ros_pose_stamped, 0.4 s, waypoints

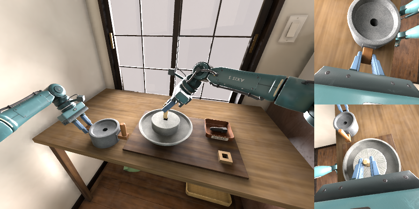R 570 32 151, 7 60 -79, 99 -11 0, 18. L 516 397 36, -6 -51 -86, -99 13 0, 28. Base. Head 7 32. Camera 118 11 448, 84 11 -53, 13 -99 0
right_pose: {position: {x: 0.5700, y: 0.0318, z: 0.1512}, orientation: {x: -0.704, y: -0.634, z: -0.239, w: 0.213}}
right_gripper: {position: 0.0184}
left_pose: {position: {x: 0.5162, y: 0.3968, z: 0.0363}, orientation: {x: 0.636, y: -0.723, z: 0.179, w: 0.201}}
left_gripper: {position: 0.0278}
base: {forward: 0.0000, left: 0.0000, turn_left: 0.000}
head: {pan: 0.128, tilt: 0.557}

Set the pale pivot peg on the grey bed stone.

right_pose: {position: {x: 0.5698, y: 0.0307, z: 0.1409}, orientation: {x: -0.704, y: -0.634, z: -0.239, w: 0.213}}
right_gripper: {position: 0.0004}
left_pose: {position: {x: 0.5155, y: 0.3968, z: 0.0353}, orientation: {x: 0.635, y: -0.724, z: 0.180, w: 0.200}}
left_gripper: {position: 0.0000}
base: {forward: -0.0001, left: 0.0000, turn_left: 0.000}
